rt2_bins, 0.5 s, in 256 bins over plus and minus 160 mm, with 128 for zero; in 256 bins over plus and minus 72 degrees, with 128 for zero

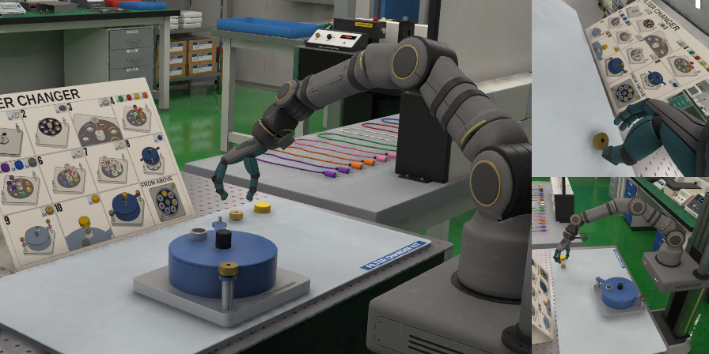R 643 -76 64, 0 0 -100, 84 54 0, 36, tips 12 15 105, 20 63 106, 5 64 105. Base. Camera -423 1173 537, 60 -76 -26, -77 -63 4

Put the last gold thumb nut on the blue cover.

0 127 128 114 128 128 129 141 128 128 128 128 128 128 128 128 128 128 128 128
